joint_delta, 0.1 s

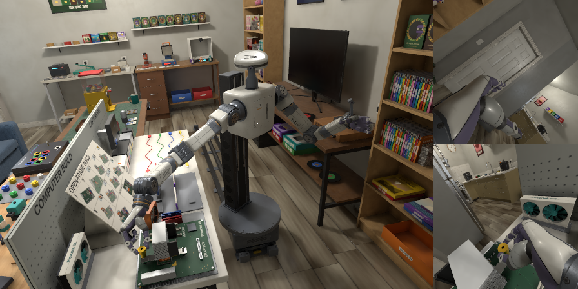R joints -9 71 43 44 60 -38 56, 375 -953 77, 78 -11 -62, -14 -99 0, 9, tips 15 30 124, 15 63 125, 6 45 63, -10 43 56, -22 42 51. L joints 36 16 -17 99 87 -35 43, 621 32 250, -2 -98 17, -98 -1 -19, 96, tips 15 12 123, 21 -106 124, 4 -106 125, -13 -107 122, -28 -104 102. Torso joints 579. Base. Camera 1047 -1182 740, -68 60 -43, 69 72 -8

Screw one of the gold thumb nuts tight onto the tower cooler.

R505498493495503505496491t501514496i502486496m500500500r500500500l500500500 B500500500
